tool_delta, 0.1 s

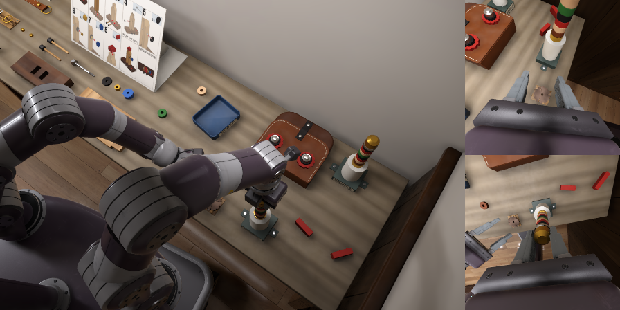R 33 851 263, 0 100 1, 80 0 -60, 32. L -89 968 338, 67 69 -26, -36 1 -93, 53. Base. Camera 1104, -4 91 41, 100 4 0

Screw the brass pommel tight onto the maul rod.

R500499500500500500515 L500500500 B500500500
